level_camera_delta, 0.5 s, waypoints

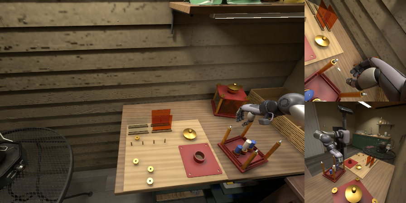R 395 444 427, 0 100 3, -34 -3 94, 14, tips 13 26 105, 18 53 105, 4 53 106, -10 53 102. Base. Camera 594, 0 61 79, 100 0 0

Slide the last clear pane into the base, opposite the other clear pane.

R500477500500487500499t500500500i500500500m500500500r500500500 B500500500
